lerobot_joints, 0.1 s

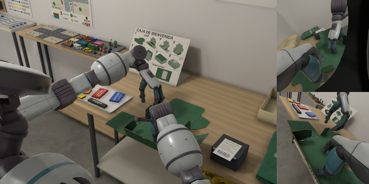R joints 81 32 -52 105 45 -76 25, 764 -29 22, -1 1 -100, 86 51 0, 65, tips 21 17 153, 30 104 154, 6 100 154. L joints 104 17 -47 44 89 -96 -64, 904 107 93, -17 0 -99, -1 100 0, 50, tips 21 -23 153, 30 -93 154, 6 -93 155. Torso joints 367. Base. Camera -97 -578 898, 68 51 -52, 60 -80 -1
{"right_j1.pos": 81.2, "right_j2.pos": 32.2, "right_j3.pos": -51.7, "right_j4.pos": 105.3, "right_j5.pos": 44.6, "right_j6.pos": -75.7, "right_j7.pos": 24.9, "right_grip.pos": 54, "right_thumb_x.pos": 21.4, "right_thumb_y.pos": 17.2, "right_thumb_z.pos": 152.7, "right_index_x.pos": 29.9, "right_index_y.pos": 104.3, "right_index_z.pos": 154.3, "right_middle_x.pos": 5.9, "right_middle_y.pos": 100.3, "right_middle_z.pos": 153.7, "left_j1.pos": 103.7, "left_j2.pos": 16.6, "left_j3.pos": -47.1, "left_j4.pos": 44.0, "left_j5.pos": 88.7, "left_j6.pos": -95.6, "left_j7.pos": -63.9, "left_grip.pos": 42, "left_thumb_x.pos": 21.1, "left_thumb_y.pos": -22.6, "left_thumb_z.pos": 153.1, "left_index_x.pos": 30.1, "left_index_y.pos": -93.2, "left_index_z.pos": 154.3, "left_middle_x.pos": 5.8, "left_middle_y.pos": -93.0, "left_middle_z.pos": 154.7, "t1.pos": 367.1, "forward.pos": 0.0, "left.pos": 0.0, "turn_left.pos": 0.0}

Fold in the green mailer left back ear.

{"right_j1.pos": 81.2, "right_j2.pos": 32.0, "right_j3.pos": -52.1, "right_j4.pos": 104.7, "right_j5.pos": 44.9, "right_j6.pos": -76.1, "right_j7.pos": 24.5, "right_grip.pos": 55, "right_thumb_x.pos": 21.3, "right_thumb_y.pos": 15.8, "right_thumb_z.pos": 152.9, "right_index_x.pos": 29.8, "right_index_y.pos": 102.3, "right_index_z.pos": 154.4, "right_middle_x.pos": 5.9, "right_middle_y.pos": 101.2, "right_middle_z.pos": 154.0, "left_j1.pos": 103.9, "left_j2.pos": 16.3, "left_j3.pos": -47.3, "left_j4.pos": 43.5, "left_j5.pos": 88.5, "left_j6.pos": -95.8, "left_j7.pos": -63.9, "left_grip.pos": 41, "left_thumb_x.pos": 21.1, "left_thumb_y.pos": -23.6, "left_thumb_z.pos": 153.1, "left_index_x.pos": 30.1, "left_index_y.pos": -93.3, "left_index_z.pos": 154.3, "left_middle_x.pos": 5.8, "left_middle_y.pos": -92.0, "left_middle_z.pos": 154.7, "t1.pos": 366.8, "forward.pos": 0.0, "left.pos": -0.1, "turn_left.pos": 0.0}
